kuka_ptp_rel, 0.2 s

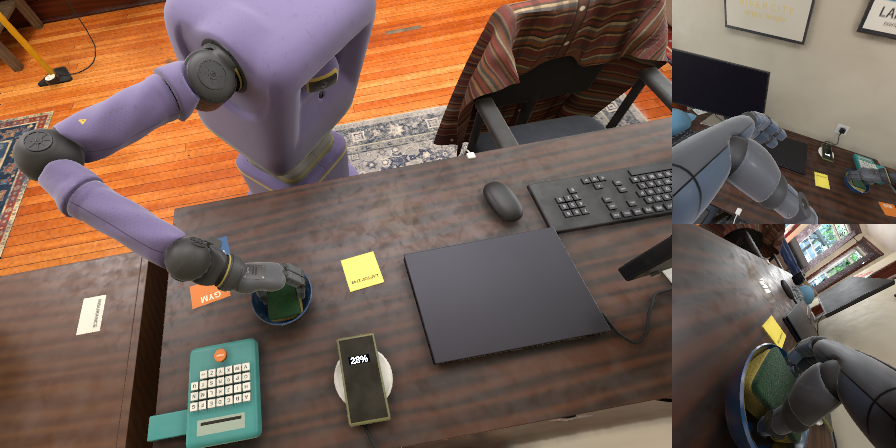R joints 56 106 -59 111 128 -29 -67, 472 -497 53, 29 -10 -95, 68 73 13, 58, tips 16 3 107, 26 76 108, 7 76 108. L joints 112 25 -36 99 89 -90 84, 496 39 453, -20 -75 -64, -98 21 6, 83, tips 17 11 104, 26 -92 107, 7 -92 107. Torso joints 158. Camera 737 -581 713, -35 36 -87, 81 58 -9

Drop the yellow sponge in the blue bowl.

R: GRIP(77.8)
R: SET_thumb({thumb_x 0.4, thumb_y -3.3, thumb_z -1.5})
R: SET_index({index_x 0.0, index_y 2.6, index_z -0.5})
R: SET_middle({middle_x 0.0, middle_y 2.6, middle_z -0.5})
